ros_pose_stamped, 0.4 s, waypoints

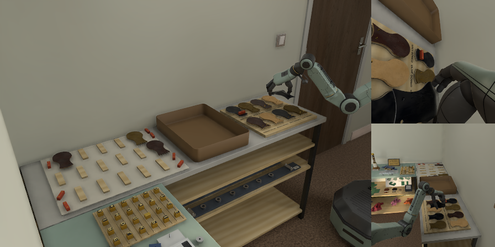R 520 -520 160, -34 -32 -89, 74 -68 -4, 84, tips 19 5 148, 31 109 150, 8 107 150, -13 49 78. Base. Camera 1951 698 879, -47 -75 -45, -84 54 -2
pose: {position: {x: 0.5200, y: -0.5201, z: 0.1603}, orientation: {x: 0.887, y: 0.395, z: -0.226, w: 0.077}}
gripper: {position: 0.0840}
thumb: {thumb_x: 0.0191, thumb_y: 0.0047, thumb_z: 0.1484}
index: {index_x: 0.0306, index_y: 0.1087, index_z: 0.1496}
middle: {middle_x: 0.0079, middle_y: 0.1070, middle_z: 0.1498}
ring: {ring_x: -0.0134, ring_y: 0.0485, ring_z: 0.0781}
base: {forward: 0.0000, left: 0.0000, turn_left: 0.000}

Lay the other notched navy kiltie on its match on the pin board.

pose: {position: {x: 0.5072, y: -0.5074, z: 0.1065}, orientation: {x: 0.886, y: 0.396, z: -0.229, w: 0.076}}
gripper: {position: 0.0816}
thumb: {thumb_x: 0.0194, thumb_y: 0.0072, thumb_z: 0.1480}
index: {index_x: 0.0312, index_y: 0.1074, index_z: 0.1497}
ring: {ring_x: -0.0134, ring_y: 0.0485, ring_z: 0.0782}
base: {forward: -0.0004, left: 0.0000, turn_left: 0.000}
